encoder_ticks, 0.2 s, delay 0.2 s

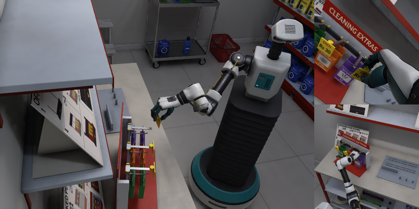R joints 56 15 82 -31 -87 35, 614 -471 271, 23 -34 -91, 51 -76 41, 15, tips 15 31 124, 24 61 125, 6 60 125, -10 43 56, -22 42 51. Torso joints 316. Base. Camera 1608 -212 1226, -74 -20 -65, -34 94 10
2685,2223,2975,1693,1053,2445,15,15,31,124,24,61,125,6,60,125,-10,43,56,-22,42,51,316,0,0,2048

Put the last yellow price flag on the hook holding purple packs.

2802,2180,2728,1560,1054,2600,0,17,42,120,22,54,123,6,58,124,-11,42,56,-21,41,51,316,0,0,2048
